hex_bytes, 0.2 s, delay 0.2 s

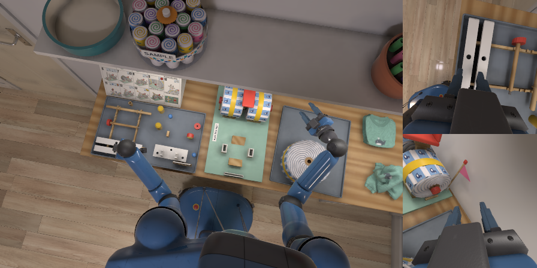R 482 1082 358, -28 43 86, 49 -70 51, 46. L -399 1232 194, -39 91 10, 21 -1 98, 34. Base. Camera 1312, 0 98 22, 100 0 0

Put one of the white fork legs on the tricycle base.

80080080080080080081E8077FC802800800800A3B800800800
